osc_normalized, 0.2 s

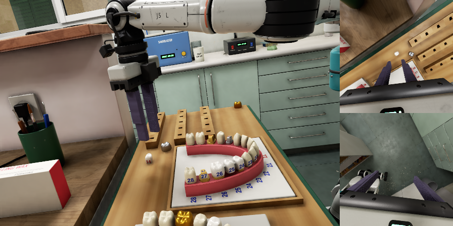R 407 -375 261, 0 0 -100, 0 -100 0, 128. L 349 637 105, 0 0 -100, 31 -95 0, 37. Base. Camera -113 957 322, 72 -62 -31, -68 -72 -16

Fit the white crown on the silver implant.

[0.000, 0.000, 0.000, 0.000, 0.000, 0.000, -1.00, 0.101, 0.008, -0.133, -0.008, 0.007, 0.411, 0.42, 0.000, 0.000, 0.000]
